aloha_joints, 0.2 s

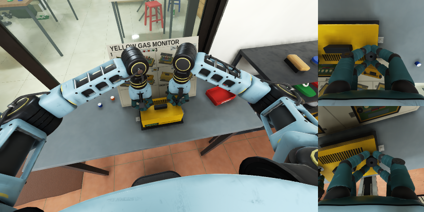R joints 59 42 -60 112 72 -106 164, 433 -156 103, 0 0 -100, -22 -98 0, 5, tips 19 -10 131, 19 11 131, -19 12 131, -19 -11 131. L joints 71 15 -73 95 -108 103 165, 433 -2 108, 0 0 -100, 2 100 0, 0, tips 19 6 131, 19 -5 131, -19 -6 132, -19 6 131. Torso joints 683. Base. Head -11 56. Camera 124 -14 551, 55 -11 -83, -19 -98 0
[1.239, 0.261, -1.277, 1.663, -1.881, 1.796, 2.873, 0.00, 0.019, 0.006, 0.131, 0.019, -0.005, 0.131, -0.019, -0.006, 0.132, -0.019, 0.006, 0.131, 1.034, 0.736, -1.043, 1.959, 1.251, -1.845, 2.866, 0.05, 0.019, -0.010, 0.131, 0.019, 0.011, 0.131, -0.019, 0.012, 0.131, -0.019, -0.011, 0.131, 0.683, 0.000, 0.000, 0.000, -0.191, 0.978]

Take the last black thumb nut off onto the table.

[1.261, 0.260, -1.276, 1.663, -1.858, 1.803, 2.747, 0.00, 0.018, -0.001, 0.128, 0.019, 0.006, 0.125, -0.019, 0.007, 0.125, -0.019, -0.005, 0.126, 1.070, 0.751, -1.083, 1.960, 1.275, -1.819, 2.661, 0.00, 0.019, -0.005, 0.131, 0.019, 0.008, 0.131, -0.019, 0.007, 0.131, -0.019, -0.006, 0.131, 0.683, 0.000, 0.000, 0.000, -0.192, 0.978]
